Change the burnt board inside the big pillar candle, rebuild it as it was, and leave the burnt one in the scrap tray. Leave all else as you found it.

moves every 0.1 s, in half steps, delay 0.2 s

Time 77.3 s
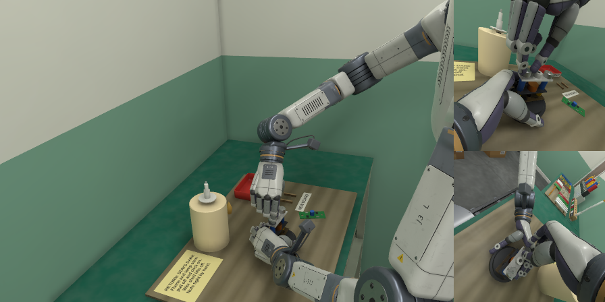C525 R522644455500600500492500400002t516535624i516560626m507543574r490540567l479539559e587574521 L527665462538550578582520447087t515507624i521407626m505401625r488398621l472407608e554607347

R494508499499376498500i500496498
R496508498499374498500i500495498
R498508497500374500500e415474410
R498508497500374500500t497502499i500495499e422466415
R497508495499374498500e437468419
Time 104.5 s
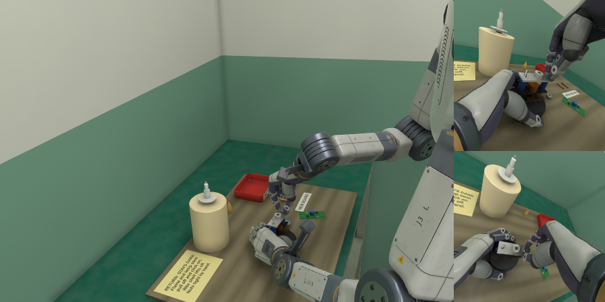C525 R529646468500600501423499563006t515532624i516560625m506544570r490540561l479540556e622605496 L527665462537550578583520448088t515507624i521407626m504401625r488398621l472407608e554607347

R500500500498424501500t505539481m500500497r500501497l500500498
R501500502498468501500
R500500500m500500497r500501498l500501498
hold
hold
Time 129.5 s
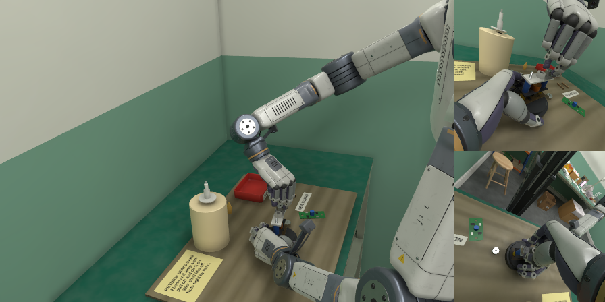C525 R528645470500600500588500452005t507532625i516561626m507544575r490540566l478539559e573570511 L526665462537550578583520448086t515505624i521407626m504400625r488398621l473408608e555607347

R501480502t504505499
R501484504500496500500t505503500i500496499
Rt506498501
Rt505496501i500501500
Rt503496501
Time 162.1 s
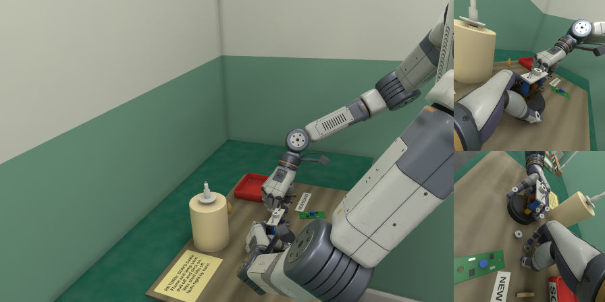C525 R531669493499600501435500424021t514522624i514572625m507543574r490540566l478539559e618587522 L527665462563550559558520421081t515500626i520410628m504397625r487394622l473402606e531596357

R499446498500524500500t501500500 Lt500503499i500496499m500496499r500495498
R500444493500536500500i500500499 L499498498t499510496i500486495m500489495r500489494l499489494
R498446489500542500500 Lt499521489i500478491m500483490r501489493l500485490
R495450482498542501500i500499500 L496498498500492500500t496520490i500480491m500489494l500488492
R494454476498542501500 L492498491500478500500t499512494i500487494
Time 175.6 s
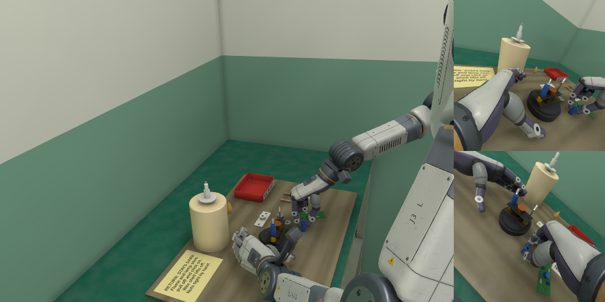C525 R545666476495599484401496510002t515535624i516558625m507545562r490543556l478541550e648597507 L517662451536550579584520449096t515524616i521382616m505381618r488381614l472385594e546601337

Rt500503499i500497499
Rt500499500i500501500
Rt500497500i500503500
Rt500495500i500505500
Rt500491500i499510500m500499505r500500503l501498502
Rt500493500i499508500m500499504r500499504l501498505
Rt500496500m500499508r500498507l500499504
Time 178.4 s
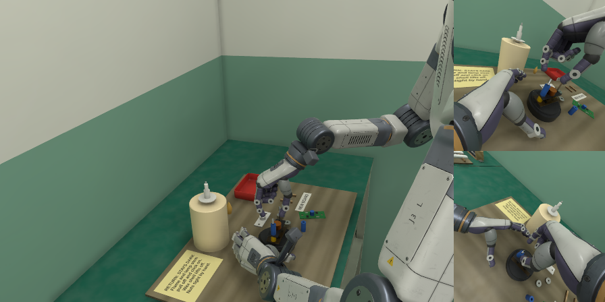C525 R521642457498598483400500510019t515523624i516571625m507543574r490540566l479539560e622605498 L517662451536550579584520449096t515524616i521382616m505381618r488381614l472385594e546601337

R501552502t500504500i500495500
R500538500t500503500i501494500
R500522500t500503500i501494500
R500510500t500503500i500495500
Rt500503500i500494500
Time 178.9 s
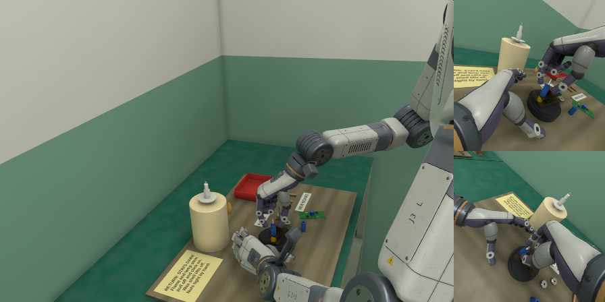C525 R521651457498598483400500509010t515528624i516563626m507543574r490540566l479539560e623605497 L517662451536550579584520449096t515524616i521382616m505381618r488381614l472385594e546601337

Rt500504500i500495500
Ri501494500
Rt500504500i501494500
Rt500502499i501496498
Rt500507498i501492497m500500498r500500498l500500498
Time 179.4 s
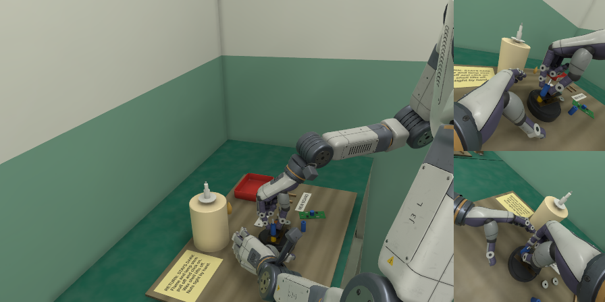C525 R521652457498598483400500510004t515531625i516557627m507543574r490540566l479539560e623605497 L517662451536550579584520449096t515524616i521382616m505381618r488381614l472385594e546601337

Rt501511496i502488494m500500497r500500497
R500490500i502489496m500500497l500500497
R500472500t501512497i502488496m500500497r500500497
R500446500t501511497m500500497r500500497l501501498
R500422500m500500497r500500497l501501498
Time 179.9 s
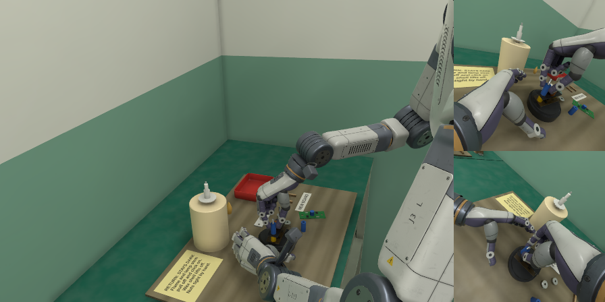C525 R521650457498598483400500510002t515533624i516556626m507543571r490540563l479539557e623605497 L517662451536550579584520449096t515524616i521382616m505381618r488381614l472385594e546601337

R522426507
R560460523m500500497r500500497l500500498
R592504535
R602528538m500500497r500501497l500500498
R594550534
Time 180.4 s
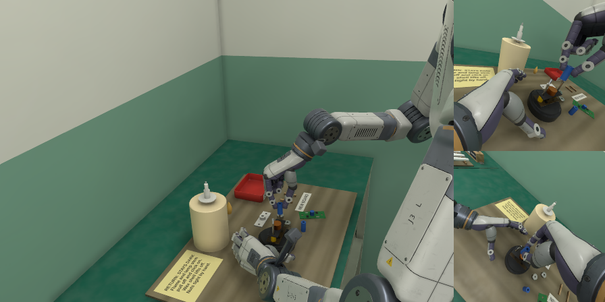C525 R531638461498599483400499510002t515533624i516555626m507544566r490540559l479540554e631602503 L517662451536550579584520449096t515524616i521382616m505381618r488381614l472385594e546601337

R578570528m500501497l500501498
R558586522
R538590514r499501499e535492499
R520578508
R508556502
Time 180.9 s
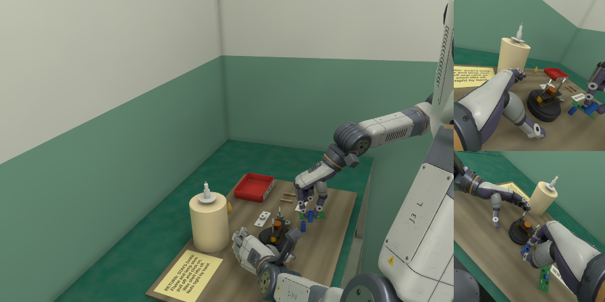C525 R548655467498598483400500510002t515533624i516555626m507545563r490541557l479541551e649597506 L517662451536550579584520449096t515524616i521382616m505381618r488381614l472385594e546601337

R501532502
R500514500
hold
hold
hold
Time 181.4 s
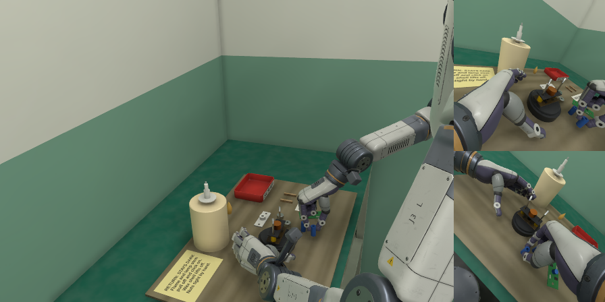C525 R549663467498598483400500510002t515533624i516555626m507545563r490542556l478541551e650598505 L517662451536550579584520449096t515524616i521382616m505381618r488381614l472385594e546601337

hold
R500506500502500503500
R502514499502500506500
R502516499
R502510499
R500504500
hold
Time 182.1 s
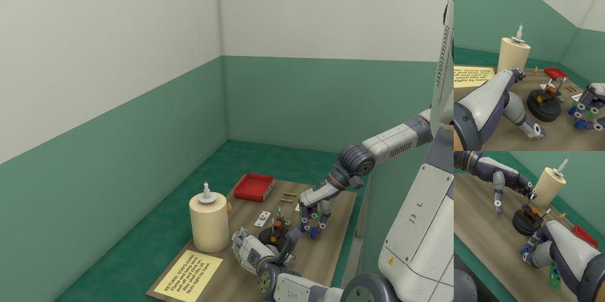C525 R550665467495599483401497510002t515533624i516555626m507545563r490542556l478541551e651598503 L517662451536550579584520449096t515524616i521382616m505381618r488381614l472385594e546601337

hold
hold
R500502500t501506499i501494498
Rt500501500i500499500
Rt500498500i500502500
Rt500496500i500504500
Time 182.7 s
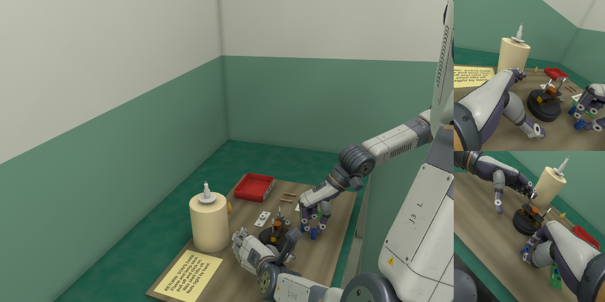C525 R550666467495599483401497510003t515532624i516556626m507545563r490542556l478541551e651598503 L517662451536550579584520449096t515524616i521382616m505381618r488381614l472385594e546601337

Rt500490500i499513499m500500502r500499502l500499502
Ri499513499m500499505r500500504l500499504
Rt500497500i499508500m500499504r500499503l500499503
Rt500502500m500499507r500499506l501499505
Rm500500503
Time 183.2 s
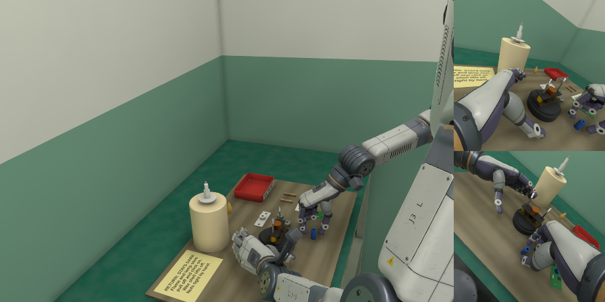C525 R550666467495599483401497510019t515523624i515569625m507544567r490541560l478540555e651598503 L517662451536550579584520449096t515524616i521382616m505381618r488381614l472385594e546601337

R500488500t500495500i500506500m500500502r500500504l501499504
R500466500m500500502r500500502l500500502
R496442501503494501500m500499503r500500502
R489426498504484499500m499500504
R475424495507474500500
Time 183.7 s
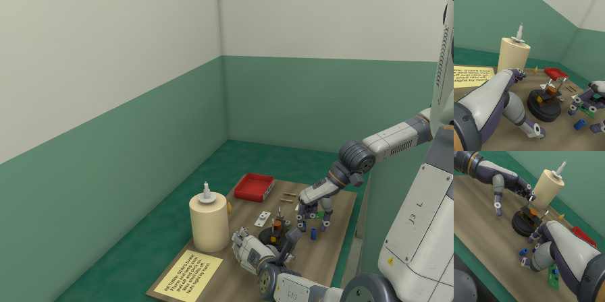C525 R549660467495599484400497508024t515520624i515575626m507543572r490540565l478539559e651597505 L517662451536550579584520449096t515524616i521382616m505381618r488381614l472385594e546601337

R458428491510466501500
R440444489512462500500
R426458486512460500500
R421472485512460500500
R424484486510460501500
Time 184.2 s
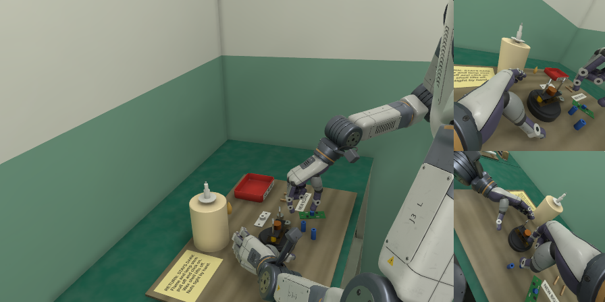C525 R539644466499600492402497481025t515519624i515575626m506543574r490540566l478539559e635594515 L517662451536550579584520449096t515524616i521382616m505381618r488381614l472385594e546601337

R435492488510462501500
R451496491508468502500
R472498494507476500500
R489500498
hold
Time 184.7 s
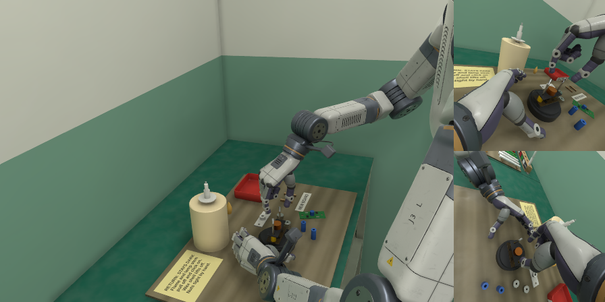C525 R524642463500600500412500453025t515519624i515575626m506543574r490540566l478539559e616591517 L517662451536550579584520449096t515524616i521382616m505381618r488381614l472385594e546601337

hold
hold
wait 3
R500522500t500505500i500494500
R500542500
R500556500500502500500t500505500i500494500
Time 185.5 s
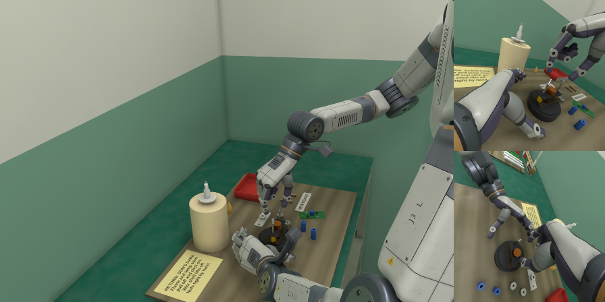C525 R524642463500600500412500452025t515519624i515575626m506543574r490540566l478539559e615591517 L517662451536550579584520449096t515524616i521382616m505381618r488381614l472385594e546601337

R499550498t500504500i500493500
R501538497t500504500i500494500
R500526500t500504500i500493500
Rt500504500i500493500
R500506500t500504500i500493500
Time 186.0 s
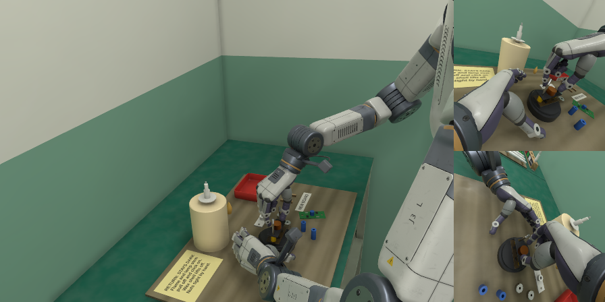C525 R524653463500600500412500452013t515526624i515565626m506543574r490540566l478539559e616594514 L517662451536550579584520449096t515524616i521382616m505381618r488381614l472385594e546601337

Rt500502499i500496498
Rt500508498i501492497m500500498r500500498l501500499
Rt501513496i502488495m501500497r500500497l501500497
Rt501514496i502488496
Ri502487496m500500497r500500497l501500497
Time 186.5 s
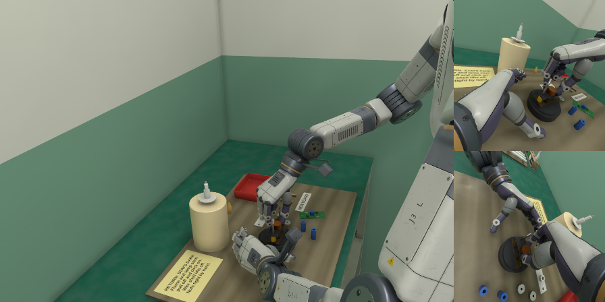C525 R524655463500600500412500452010t515527624i515561625m506544574r490540565l479539559e616594514 L517662451536550579584520449096t515524616i521382616m505381618r488381614l472385594e546601337

R500488500m500500497r500500497l501500498
R500470500m500500497l500500498
R498442501m500500497r500500497l500500498
R500416500
R521422489m500500497r500501497l500501498
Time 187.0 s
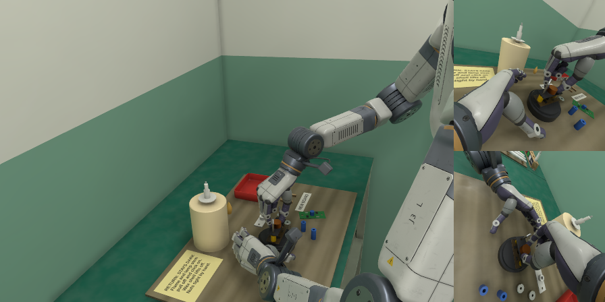C525 R524651463500600500412500452009t515529624i515561625m507544569r490540561l479539555e616593515 L517662451536550579584520449096t515524616i521382616m505381618r488381614l472385594e546601337

R557458470
R590502455m500500497r500501498l500501498
R600528451
R593548456m500501497r500501499l500501499
R577568461
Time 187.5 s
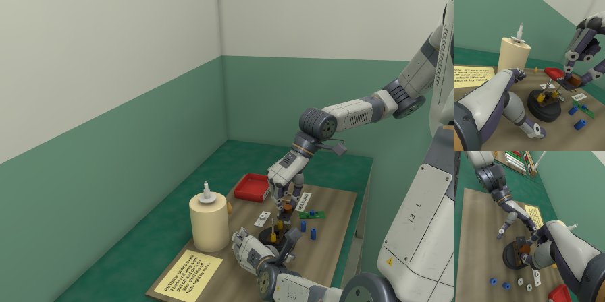C525 R536641457500600500412500453009t515529624i515562626m507544565r490541557l478541552e626593517 L517662451536550579584520449096t515524616i521382616m505381618r488381614l472385594e546601337

R557584470
R537590480r499501499
R519578490
R509558496
R502532499
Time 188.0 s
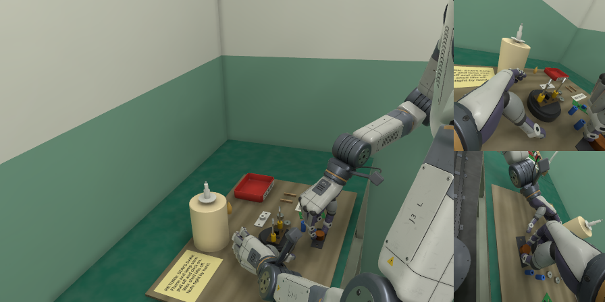C525 R551659450500600500412500453010t515529624i515562626m507545563r490542556l478541551e637597511 L517662451536550579584520449096t515524616i521382616m505381618r488381614l472385594e546601337

R500514500
hold
hold
hold
hold
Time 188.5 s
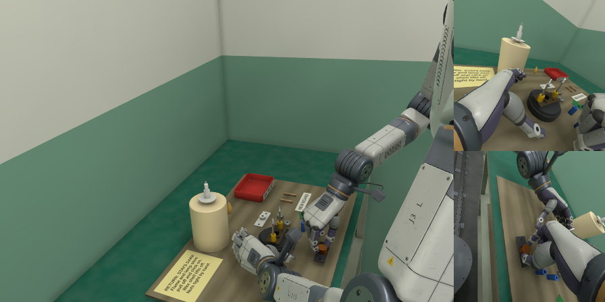C525 R552665449500600500412500452010t515529624i515562626m507545563r490542556l478541551e637598509 L517662451536550579584520449096t515524616i521382616m505381618r488381614l472385594e546601337

R499506503499498503500
R501512504
R503514505
R501510502498500501500
R500506500
hold
R500500500
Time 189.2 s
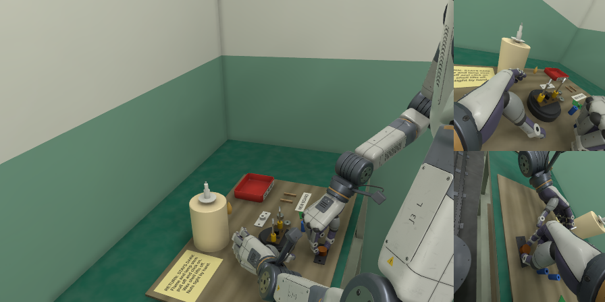C525 R552667450498600499412498452010t515529624i515562626m507545563r490542556l478541551e638598509 L517662451536550579584520449096t515524616i521382616m505381618r488381614l472385594e546601337

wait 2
R500502500t500506499i501493498
Rt500501500i500499500
Rt500498500i500502500
Rt500496500i500504500
Rt500491500i500511500m500500502r500499502l500499502
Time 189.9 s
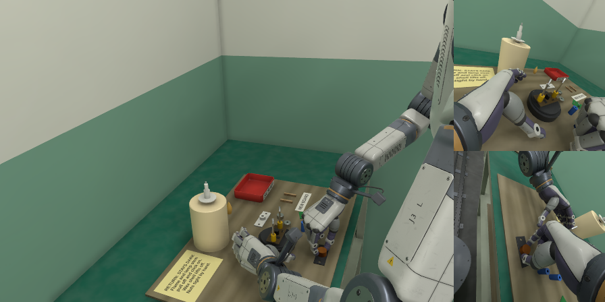C525 R552668450498600499412498452012t515527624i515563626m507545563r490542556l478541551e638598509 L517662451536550579584520449096t515524616i521382616m505381618r488381614l472385594e546601337

Rt500491500i500511500m500497504r501497503l500499504
Rt500496500i500507500m500499509r500499506l500499503
Rm500499507r500499504l501499505
Rm499501506r500500503l501499504
R500490500t500505500i500496499m499501504r500500504l501499504
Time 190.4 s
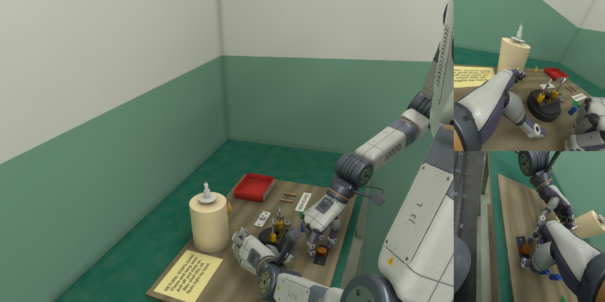C525 R552668450498600499412498452024t515519624i515574626m507543570r490540561l478540555e638598509 L517662451536550579584520449096t515524616i521382616m505381618r488381614l472385594e546601337

R500472500t501509499i501491498m500500501r500500502l501500501
R495446503497508499500t500502500i500497500m500500501r500500503l500500501e503488515
R489420509493522497500t500505499i500494499m500500499r500501500l500500499
R475410524491532497500t499497501i499503501m500500501r500500502l500500501
R459416536488536496500r500500501
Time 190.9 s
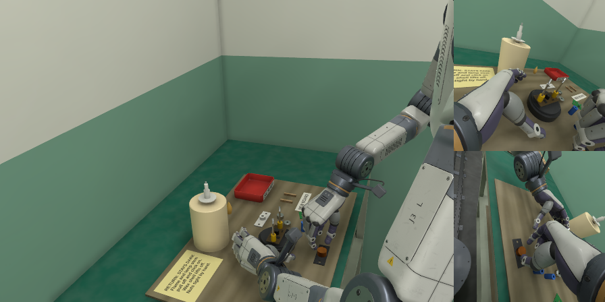C525 R551658451498600497410497457016t515525624i516569625m506543573r490540565l479539559e638596511 L517662451536550579584520449096t515524616i521382616m505381618r488381614l472385594e546601337

R442436550488538496500t500497501
R429452559488538496500t500499500
R425472561488538496500
R428484562489538498500
R440492554489538498500
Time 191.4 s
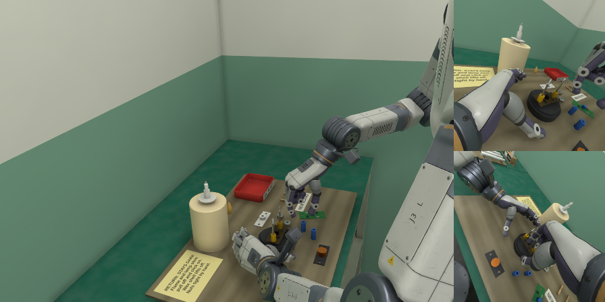C525 R537643462499599487401498488019t515523625i515571626m506543574r490540566l479539560e634596512 L517662451536550579584520449096t515524616i521382616m505381618r488381614l472385594e546601337

R456496538489538498500
R474500522492530498500
R489502509494516499500
hold
hold
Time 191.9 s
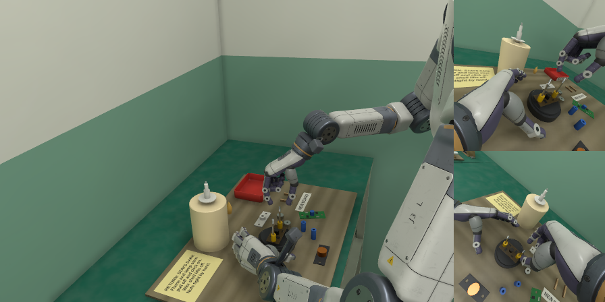C525 R527642470497598480401500514019t515523624i515571626m506543574r490540566l479539560e630599507 L517662451536550579584520449096t515524616i521382616m505381618r488381614l472385594e546601337

hold
hold
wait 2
R502530499t500506500i500494500
R502558499
R502576499i500494500
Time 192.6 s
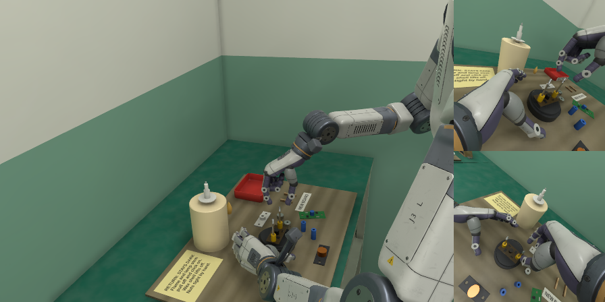C525 R527644470497598479401500514018t515524624i515570626m506543574r490540566l479539560e630599507 L517662451536550579584520449096t515524616i521382616m505381618r488381614l472385594e546601337

R500568500t500505500i500494500
R500554500t500504500i500494500
R500536500t500504500i501494500
R501518502t500505500i501494500
R500506500t500505500i501494500
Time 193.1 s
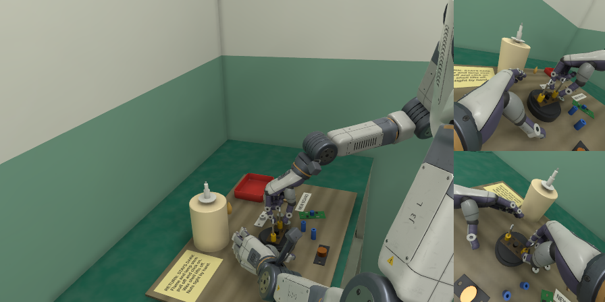C525 R527658470497598479401500514005t515532624i516560626m506543574r490540566l479539560e631602503 L517662451536550579584520449096t515524616i521382616m505381618r488381614l472385594e546601337

Rt500501499i500497499
Rt501505498i501494497m500500499r500500499l500500499
Rt501509497i502490496m500500497r500500497l500500497
Rt501513496i502489496l501500497
Rm500500497r500500497
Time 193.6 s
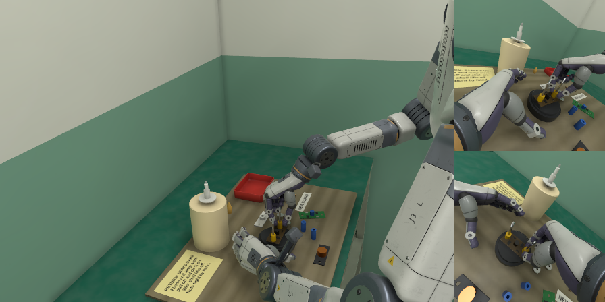C525 R527659470497598479401500514002t515533624i516557625m506543573r490540565l478539559e631602503 L517662451536550579584520449096t515524616i521382616m505381618r488381614l472385594e546601337

R500492500m500500497r500500497l501501498
R500478500t501511497m500500497l501500498e499496510
R500456500m500500497r500500497l500500498e499492517
R500436500m500500497r500500497l500500498e497490521
R500422500e496488519
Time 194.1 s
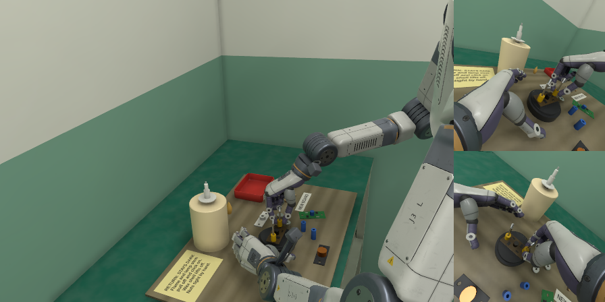C525 R527655470497598479401500514001t515534624i516557625m506543568r490540561l479540555e631601504 L517662451536550579584520449096t515524616i521382616m505381618r488381614l472385594e546601337

R500418500m500500497r500501497l500501498e492488520
R504436521e499482527
R510468556e513470542
R515498586m500501498r499501499l500501499e526462550
R516514597e531458551
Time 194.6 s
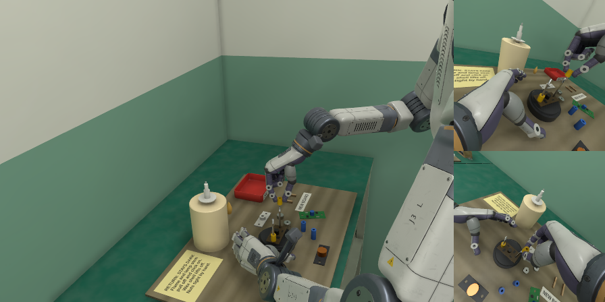C525 R528640474497598480401500514001t515534624i516557625m506544565r490541557l479541552e632597511 L517662451536550579584520449096t515524616i521382616m505381618r488381614l472385594e546601337

R516526594e530462542
R516536590t502511496r500502499e525466534
R516552578e520476523
R513568568e510488512
R509578549
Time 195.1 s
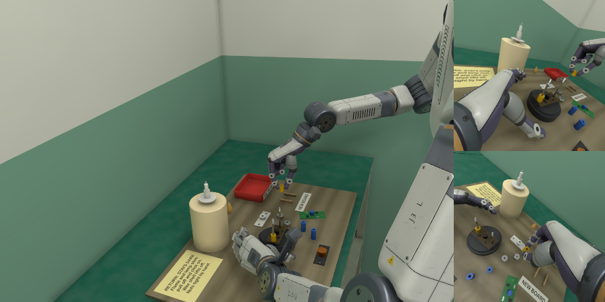C525 R532647497497598479401500514002t515534624i516557625m506545563r490543556l478542551e638588521 L517662451536550579584520449096t515524616i521382616m505381618r488381614l472385594e546601337

R506580532
R503568515
R502548506
R499528503
R500512500
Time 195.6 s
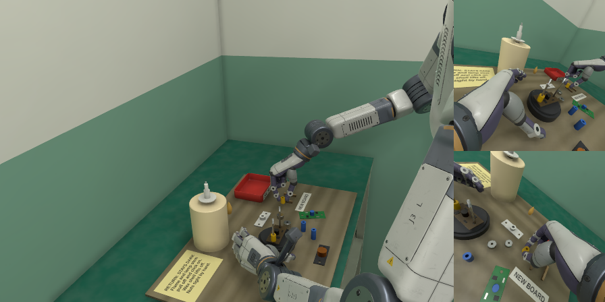C525 R533663504497598479401500514002t515534624i516557625m506545563r490543556l478542551e637590519 L517662451536550579584520449096t515524616i521382616m505381618r488381614l472385594e546601337

hold
hold
R500500500
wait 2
R503508501502502503500
R504514499503502505500
R504516499
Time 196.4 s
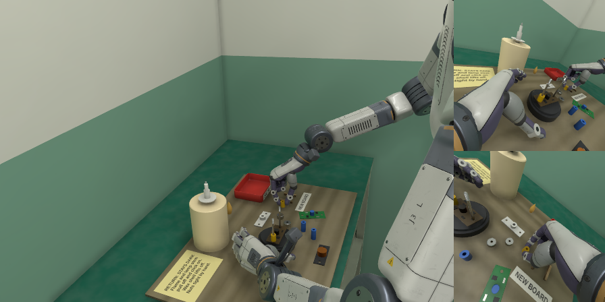C525 R533665504497598479401500514002t515534624i516557625m506545563r490543556l478542551e637591518 L517662451536550579584520449096t515524616i521382616m505381618r488381614l472385594e546601337

R501512502
hold
R499502498
hold
hold
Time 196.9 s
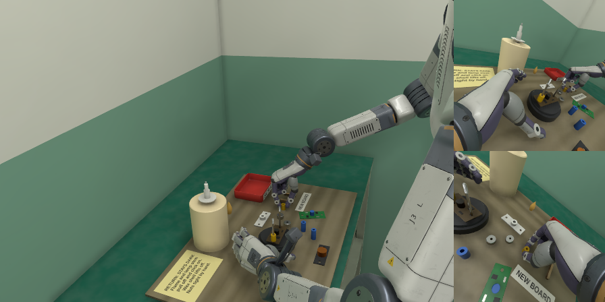C525 R534668505494598481401497515002t515534624i516557625m506545563r490543556l478542551e637592517 L517662451536550579584520449096t515524616i521382616m505381618r488381614l472385594e546601337

hold
R500502500t501505499i501495499
Rt500501500i500499500
Rt500498500i500502500
Rt500496500i499504500
Rt500491500i499510499m500500502r500499502l500499502
R500502500i499510499m500499505r500497503l500499504
Rt500496500i499507500m500499504r500498506l500499503
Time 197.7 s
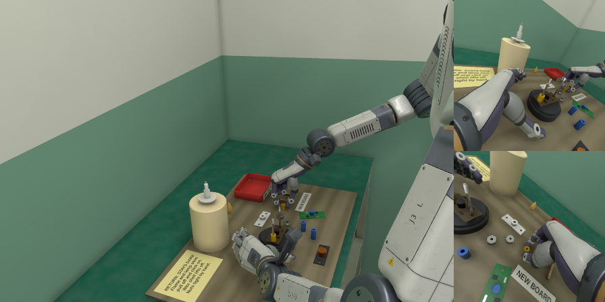C525 R534668504495598481401497515007t515531624i516560626m507545563r490543556l478542551e637592517 L517662451536550579584520449096t515524616i521382616m505381618r488381614l472385594e546601337

Rm500499507r500499503l501498503
Rr500500502l501498503
R500488500t500498500i500502500m500500505r500500502l501499503
R500468500
R497440492m500500502r500500502l500500502
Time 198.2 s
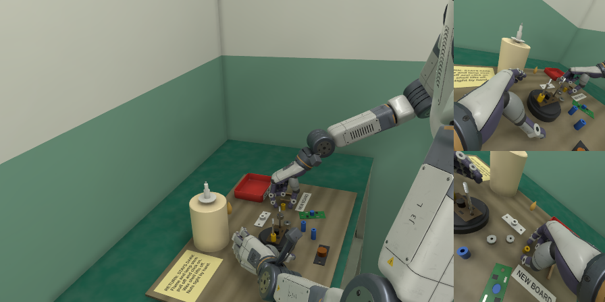C525 R534668504495598481401497515016t515525624i515569626m507543571r490540561l479539557e637592517 L517662451536550579584520449096t515524616i521382616m505381618r488381614l472385594e546601337

R494418480r500500502
R488410456r500500502
R482420428r500500502
R476438408499500498500
R472456396r500500501
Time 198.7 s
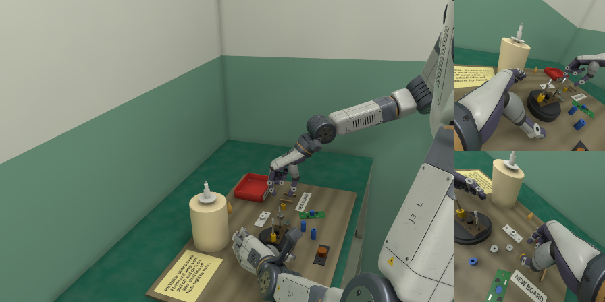C525 R532652499494598481401497515019t515523624i515571625m507543574r490540565l478539559e639591518 L517662451536550579584520449096t515524616i521382616m505381618r488381614l472385594e546601337

R470472393498498497500e456538455
R470482388e450540446
R470488393499500498500e451538444
R472494399
R478496416
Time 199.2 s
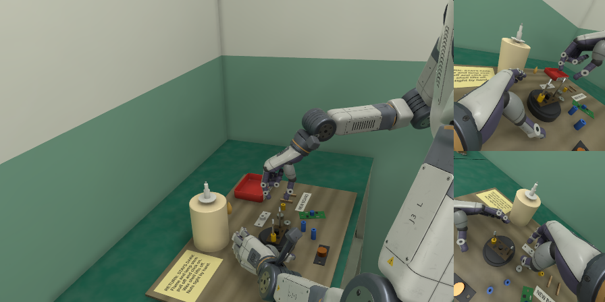C525 R526643473496598480401499515019t515523624i515571625m507543574r490540566l478539559e629600506 L517662451536550579584520449096t515524616i521382616m505381618r488381614l472385594e546601337

R484498439
R491500465
hold
R499502496
R500500500
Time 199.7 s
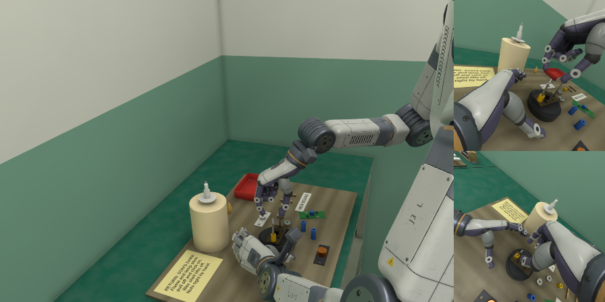C525 R521642457496598480401499515019t515523624i515571625m507543574r490540566l478539559e623605497 L517662451536550579584520449096t515524616i521382616m505381618r488381614l472385594e546601337

hold
hold
R500530500t500504500i500495500
R500560500
R503576501499500498500i500495500
